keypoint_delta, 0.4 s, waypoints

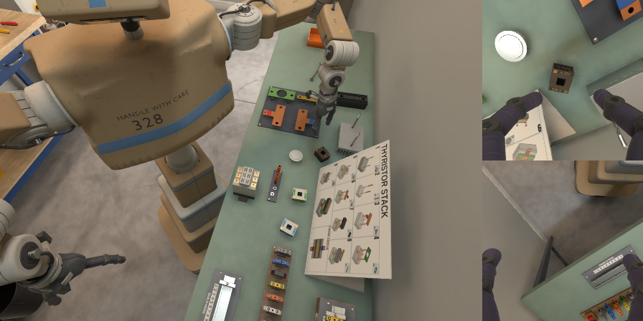R -347 628 66, 0 100 0, 82 0 57, 126, tips 0 -74 146, 0 74 147. L 307 775 613, 12 99 -11, 71 -1 71, 54, tips 0 41 146, 0 -29 146. Base. Camera 918, 0 86 52, 100 1 0

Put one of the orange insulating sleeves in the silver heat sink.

R500500500501500500501500500 L454507456477502472486500533t500487500i500507499 B500499500
